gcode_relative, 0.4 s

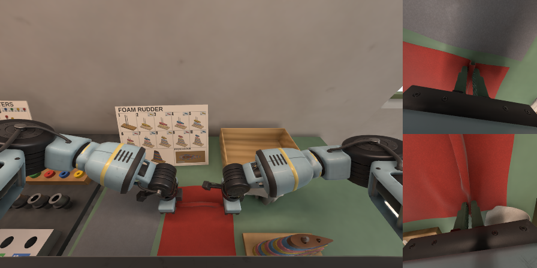R 355 -100 14, 0 0 -100, 100 1 0, 8. L 359 112 14, 0 0 -100, 100 1 0, 13. Base. Head 0 43. Camera 159 0 587, 73 0 -68, 0 -100 0

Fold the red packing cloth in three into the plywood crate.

T1 G91 G1 X0.1 Y0.9 Z0.0 A0.0 B0.0 C0.0 S4.9
T2 G91 G1 X0.0 Y0.0 Z0.0 A0.0 B0.0 C0.0 S11.4
